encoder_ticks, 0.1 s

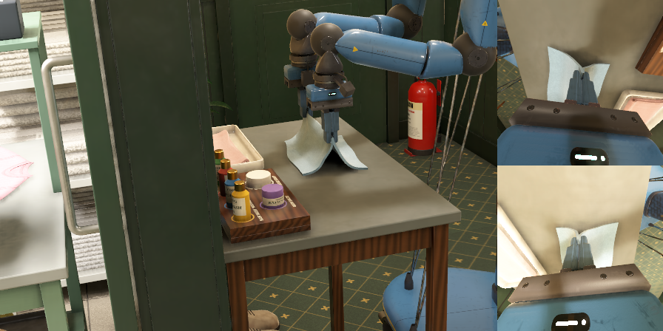R joints -22 8 96 0 -104 -72, 451 -62 82, 0 1 -100, -100 -8 0, 5. L joints -10 1 104 0 -105 -76, 434 155 83, 0 0 -100, 100 8 0, 4. Torso joints 756. Base. Camera 764 1792 649, -8 -93 -35, -99 11 -7
1794,2134,3144,2051,868,1224,5,1937,2059,3236,2046,851,1185,4,756,0,0,2048

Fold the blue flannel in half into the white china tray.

1805,2155,3201,2047,798,1211,0,1929,2088,3288,2045,776,1198,0,756,0,0,2048
